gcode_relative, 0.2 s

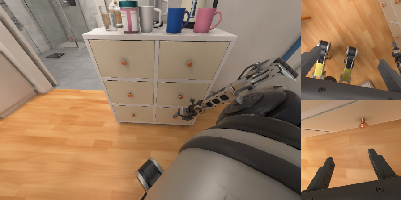R 304 -515 201, 48 5 -88, -59 -73 -36, 66. L 399 -60 807, 0 0 -100, 0 -100 0, 110. Camera 102 -55 795, 55 -49 -68, -67 -75 0

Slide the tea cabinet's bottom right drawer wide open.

T1 G91 G1 X1.2 Y-16.1 Z-42.6 A0.0 B-2.7 C-4.1 S66.0
